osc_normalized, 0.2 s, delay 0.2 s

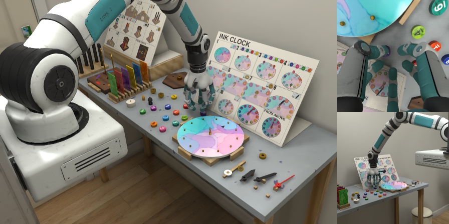R 644 209 45, 0 0 -100, 29 96 0, 38, tips 0 -27 147, 26 -8 147, 16 22 147, -16 22 147, -26 -9 147. Base. Camera -62 -584 721, 48 68 -55, 79 -61 -7

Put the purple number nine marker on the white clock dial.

[0.003, -0.006, -0.001, 0.000, 0.000, 0.000, 0.52, 0.000, 0.000, 0.000, 0.000, 0.000, 0.000, 0.000, 0.000, 0.000, 0.000, 0.000, 0.000, 0.000, 0.000, 0.000, 0.000, 0.000, 0.000]
